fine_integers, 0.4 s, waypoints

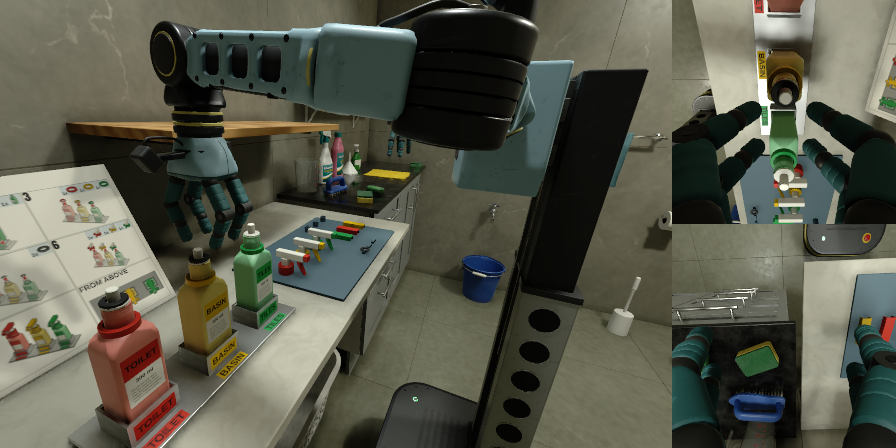R 348 -346 255, 0 0 -100, 0 100 0, 112, tips 19 -66 131, 19 66 131, -19 66 131, -19 -66 131. L 404 498 211, 1 -1 -100, 100 4 1, 36, tips 19 26 131, 19 -26 131, -19 -25 131, -19 25 131. Base. Camera 70 795 376, 39 -86 -34, -90 -43 4
34791,-34630,25506,4,-31390,-1,11170,1858,-6585,13116,1857,6570,13121,-1857,6570,13121,-1857,-6569,13122,40365,49785,21079,21724,22524,65,3565,1874,2588,13087,1857,-2597,13119,-1857,-2505,13096,-1857,2503,13125,0,0,0

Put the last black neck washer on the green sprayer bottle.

34779,-34671,25498,4,-31403,-8,11170,1858,-6583,13116,1857,6567,13122,-1857,6567,13123,-1857,-6567,13122,38658,39476,22724,21764,22526,29,3562,1874,2632,13083,1857,-2564,13113,-1857,-2486,13049,-1857,2503,13133,-4,4,0
